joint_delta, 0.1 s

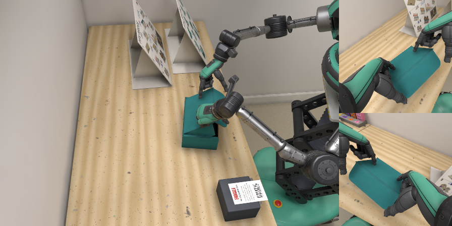R joints 68 14 -62 83 59 -74 45, 521 95 142, -32 26 -91, 90 37 -21, 66, tips 15 -8 124, 15 102 125, 6 43 74, -10 40 66, -22 39 60. L joints 32 46 -14 102 66 -84 22, 505 244 142, -25 -35 -90, -97 16 20, 62, tips 15 9 124, 16 -93 127, 6 -43 74, -10 -40 66, -21 -39 60. Torso joints 270. Base. Camera 499 1038 1001, 14 -67 -73, -97 -23 2

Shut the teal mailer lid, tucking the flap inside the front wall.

R472509511527465525584501t500500500i500500500m500500500r500500499l500500500 L464493522519482529575499t500500500i500501500m500500500r500499499l500500499 B500500500
